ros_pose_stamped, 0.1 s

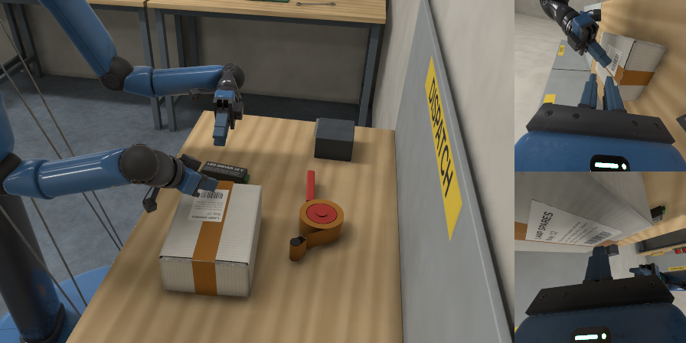R 489 -165 138, 58 50 -64, -65 76 0, 0. L 510 -44 189, -16 -95 -27, 4 27 -96, 16. Base. Camera 542 -1067 837, 5 80 -59, 100 -6 0
right_pose: {position: {x: 0.4886, y: -0.1647, z: 0.1381}, orientation: {x: -0.315, y: 0.849, z: 0.145, w: 0.398}}
right_gripper: {position: 0.0000}
left_pose: {position: {x: 0.5103, y: -0.0435, z: 0.1891}, orientation: {x: -0.064, y: -0.794, z: 0.602, w: 0.052}}
left_gripper: {position: 0.0162}
base: {forward: 0.0000, left: 0.0000, turn_left: 0.000}

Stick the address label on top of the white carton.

right_pose: {position: {x: 0.4879, y: -0.1646, z: 0.1668}, orientation: {x: -0.315, y: 0.849, z: 0.145, w: 0.398}}
right_gripper: {position: 0.0005}
left_pose: {position: {x: 0.5098, y: -0.0435, z: 0.1894}, orientation: {x: -0.065, y: -0.794, z: 0.602, w: 0.052}}
base: {forward: -0.0001, left: 0.0000, turn_left: 0.000}
